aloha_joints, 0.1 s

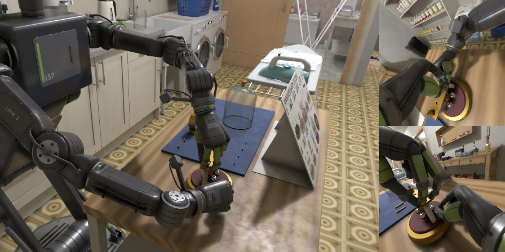R joints 57 6 -33 26 107 -60 -35, 634 -9 42, -25 80 -54, 88 42 21, 0, tips 19 38 124, 16 57 126, 6 44 75, -10 40 66, -21 39 59. L joints 83 17 -86 73 72 -55 17, 596 -17 113, 0 2 -100, -74 67 1, 7, tips 19 -37 123, 23 -51 124, 6 -67 126, -10 -41 57, -21 -41 52. Torso joints 441. Base. Camera 814 -676 596, -34 81 -47, 91 41 6
[1.443, 0.294, -1.492, 1.275, 1.256, -0.966, 0.290, 0.07, 0.019, -0.037, 0.123, 0.023, -0.051, 0.124, 0.006, -0.067, 0.126, -0.010, -0.041, 0.057, -0.021, -0.041, 0.052, 0.991, 0.111, -0.577, 0.446, 1.876, -1.045, -0.605, 0.00, 0.019, 0.038, 0.124, 0.016, 0.057, 0.126, 0.006, 0.044, 0.075, -0.010, 0.040, 0.066, -0.021, 0.039, 0.059, 0.441, 0.000, 0.000, 0.000]

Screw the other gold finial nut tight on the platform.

[1.404, 0.269, -1.398, 1.115, 1.541, -1.002, -0.320, 0.00, 0.016, -0.043, 0.121, 0.023, -0.048, 0.123, 0.006, -0.060, 0.123, -0.010, -0.042, 0.056, -0.021, -0.041, 0.051, 0.993, 0.105, -0.576, 0.411, 1.871, -1.042, -0.635, 0.02, -0.004, 0.032, 0.123, 0.016, 0.057, 0.126, 0.006, 0.044, 0.075, -0.010, 0.041, 0.066, -0.021, 0.039, 0.059, 0.440, 0.000, 0.000, 0.000]
